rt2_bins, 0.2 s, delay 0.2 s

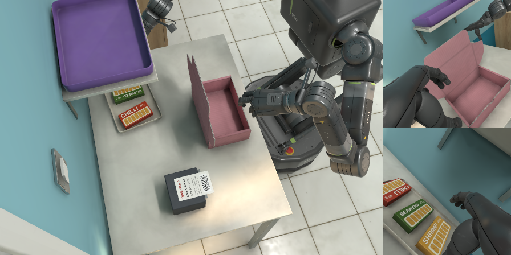R 657 -224 99, 33 15 -93, 91 21 35, 96, tips 15 -22 118, 21 116 118, 4 116 119, -13 116 115, -27 111 98. L 397 214 252, 0 -31 -95, -84 52 -17, 67, tips 15 -6 124, 24 -88 126, 6 -88 125, -10 -40 66, -22 -39 60. Base. Camera 805 645 1249, -18 -40 -90, -90 43 -2

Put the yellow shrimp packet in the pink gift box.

0 135 126 127 132 126 116 0 128 128 128 128 128 128 128 128 128 128 128 128 128 128 128 128 128 128 128 128 128 77 128 128 128 128 128 128 128 128 128 128 128 128 128 128 128 128 128 128
